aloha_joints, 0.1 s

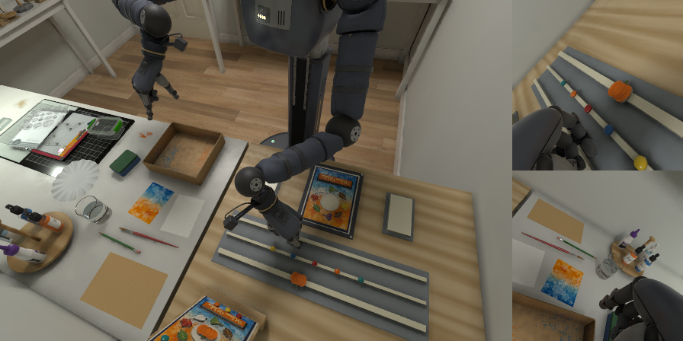R joints 78 53 -80 129 49 -86 75, 481 -167 242, 0 0 -100, 100 0 0, 65, tips 15 -8 124, 15 99 126, 6 44 74, -10 40 66, -21 39 59. L joints 30 17 -25 79 -11 -110 99, 551 319 28, 0 0 -100, -1 -100 0, 12, tips 18 -28 107, 17 -66 108, 6 -43 74, -10 -41 66, -22 -39 59. Torso joints 718. Base. Camera 726 445 705, -39 -41 -83, -60 79 -11
[0.515, 0.295, -0.435, 1.380, -0.187, -1.917, 1.734, 0.13, 0.018, -0.028, 0.107, 0.017, -0.066, 0.108, 0.006, -0.043, 0.074, -0.010, -0.041, 0.066, -0.022, -0.039, 0.059, 1.359, 0.922, -1.391, 2.260, 0.855, -1.495, 1.315, 0.67, 0.015, -0.008, 0.124, 0.015, 0.099, 0.126, 0.006, 0.044, 0.074, -0.010, 0.040, 0.066, -0.021, 0.039, 0.059, 0.718, 0.000, 0.000, 0.000]

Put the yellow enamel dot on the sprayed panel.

[0.661, 0.170, -0.399, 1.069, -0.254, -1.922, 1.903, 0.13, 0.018, -0.028, 0.107, 0.017, -0.067, 0.108, 0.006, -0.043, 0.073, -0.010, -0.041, 0.066, -0.021, -0.039, 0.059, 1.359, 0.922, -1.390, 2.261, 0.856, -1.495, 1.316, 0.67, 0.015, -0.008, 0.124, 0.015, 0.103, 0.124, 0.006, 0.044, 0.074, -0.010, 0.040, 0.065, -0.021, 0.039, 0.059, 0.717, 0.000, 0.000, 0.000]
